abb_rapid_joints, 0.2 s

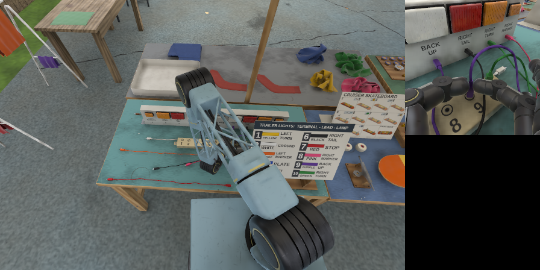R joints -25 81 -3 117 62 -78 110, 623 -27 910, 71 -64 -30, -68 -73 -2, 4, tips 0 -17 159, 30 94 176, 0 10 161, -30 95 176. Torso joints 771. Base. Head -2 57. Camera 10 202 1909, 55 -2 -83, -3 -100 0
MoveAbsJ [-25.3,81.1,-2.6,117.0,62.1,-77.9,109.6], vmax, fine, tool0;
g_MoveTo 4.0;
Set_thumb [0.0,-16.9,158.6];
Set_index [30.3,94.4,176.3];
Set_middle [0.0,10.4,161.1];
Set_ring [-30.3,94.9,176.5];
Set_torso [770.6];
Set_base [0.0,0.0,0.0];
Set_head [-1.6,56.6];

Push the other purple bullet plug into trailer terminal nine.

MoveAbsJ [-25.5,81.7,-2.5,116.8,62.3,-78.1,109.7], vmax, fine, tool0;
g_MoveTo 0.0;
Set_thumb [0.0,-6.0,151.7];
Set_index [30.3,93.5,176.2];
Set_middle [0.0,-6.8,150.1];
Set_ring [-30.3,94.7,176.6];
Set_head [-1.7,56.6];
